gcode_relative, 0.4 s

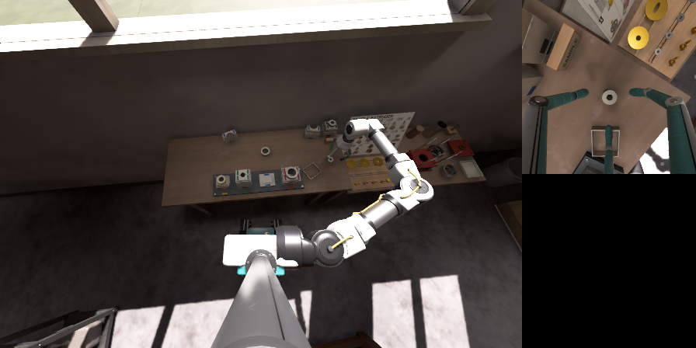R 550 -454 76, 0 0 -100, -99 -11 0, 90, tips 0 -52 200, 45 26 200, -44 25 200. Base. Camera 45 -11 1062, 36 1 -93, 1 -100 -1

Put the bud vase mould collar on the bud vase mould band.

G91 G1 X0.3 Y-0.3 Z-17.0 A0.0 B0.0 C0.0 S89.8
